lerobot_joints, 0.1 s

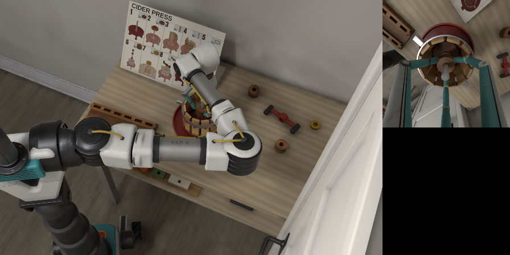R joints 95 105 -104 127 84 -83 126, 315 -539 185, 0 1 -100, -23 -97 -1, 41, tips 0 -27 199, 23 14 199, -23 13 199. Torso joints 508. Base. Camera -576 -401 1595, 50 -5 -87, -12 -99 -1
{"j1.pos": 94.7, "j2.pos": 105.0, "j3.pos": -103.7, "j4.pos": 127.3, "j5.pos": 83.7, "j6.pos": -83.3, "j7.pos": 126.3, "grip.pos": 23, "thumb_x.pos": 0.0, "thumb_y.pos": -27.0, "thumb_z.pos": 198.9, "index_x.pos": 23.3, "index_y.pos": 13.6, "index_z.pos": 199.1, "middle_x.pos": -23.3, "middle_y.pos": 12.6, "middle_z.pos": 199.0, "t1.pos": 507.8, "forward.pos": 0.0, "left.pos": 0.0, "turn_left.pos": 0.0}

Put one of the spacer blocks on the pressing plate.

{"j1.pos": 95.0, "j2.pos": 104.8, "j3.pos": -107.4, "j4.pos": 127.0, "j5.pos": 81.4, "j6.pos": -80.3, "j7.pos": 126.6, "grip.pos": 14, "thumb_x.pos": 0.0, "thumb_y.pos": -16.8, "thumb_z.pos": 196.4, "index_x.pos": 13.3, "index_y.pos": 5.8, "index_z.pos": 196.1, "middle_x.pos": -13.9, "middle_y.pos": 4.2, "middle_z.pos": 196.0, "t1.pos": 511.0, "forward.pos": -0.1, "left.pos": 0.0, "turn_left.pos": 0.0}
